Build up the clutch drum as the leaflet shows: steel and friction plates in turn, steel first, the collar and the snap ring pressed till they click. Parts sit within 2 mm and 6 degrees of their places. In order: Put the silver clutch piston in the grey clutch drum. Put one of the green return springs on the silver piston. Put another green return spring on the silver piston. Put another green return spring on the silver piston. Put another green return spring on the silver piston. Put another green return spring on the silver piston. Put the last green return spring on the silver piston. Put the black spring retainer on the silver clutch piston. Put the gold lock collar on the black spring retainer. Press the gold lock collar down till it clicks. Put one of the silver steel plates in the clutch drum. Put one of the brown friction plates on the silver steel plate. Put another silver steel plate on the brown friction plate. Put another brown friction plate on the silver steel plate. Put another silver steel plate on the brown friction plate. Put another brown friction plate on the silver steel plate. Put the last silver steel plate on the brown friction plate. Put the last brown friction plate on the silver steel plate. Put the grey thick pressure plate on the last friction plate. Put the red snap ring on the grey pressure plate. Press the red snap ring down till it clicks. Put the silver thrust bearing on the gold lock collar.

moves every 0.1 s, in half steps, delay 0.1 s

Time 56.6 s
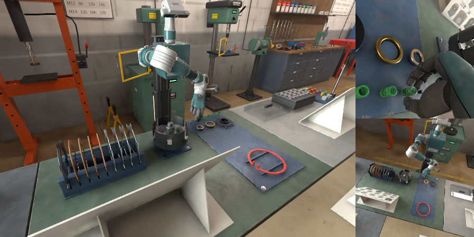C530 R532627473483598500500500400015t515531624i524560625m507563625r490540566l479539560e487539449

Rt500505500m500495500
Rt500505500i500495500m500495500
Rt500500499i500500499m500495500
Rt500504499i499497499m499499499
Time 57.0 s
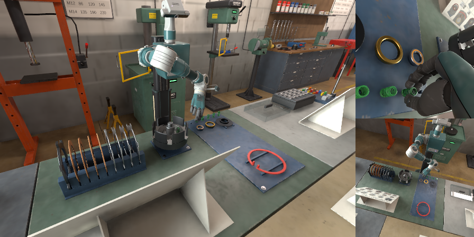C530 R532626473483598500500500400008t515534625i524556626m507558626r490540566l479539560e487539449

Rt501509497i499496498m499498498r500500499l500500499
Rt501511497i499495499r500500497l501500497
Rt501509497m500497498
Ri499495498r500500497
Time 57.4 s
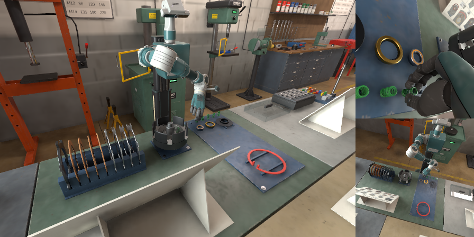C530 R532627473483598500500500400006t515536624i524556626m506558625r490540563l479539557e487539449

Ri498494498r500500497l501500498
Rm500496499l500500498
Rr500500497l500500498
Rt501509498r500500497l500500498
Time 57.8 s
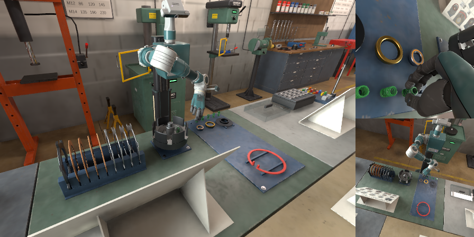C530 R532627473483598500500500400006t515535624i524556626m506557625r490540561l479539555e487539449

Rm500496498l500501498
Ri499494498r500501498l500501498
R499486502t501510497l500501498
R498466501i499493498r499501499
